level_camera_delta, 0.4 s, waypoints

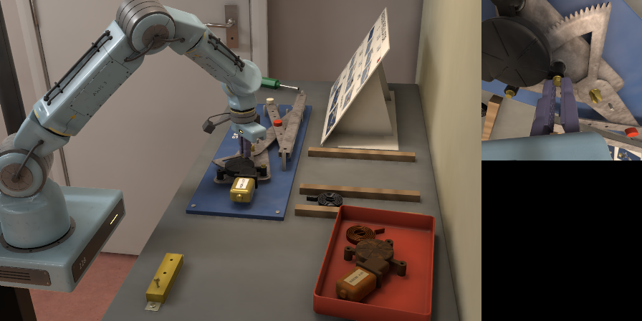R -18 671 1368, 0 100 0, -53 0 85, 8. Base. Camera 727, -2 46 89, 100 4 0

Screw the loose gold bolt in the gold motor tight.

R500501500500512500515
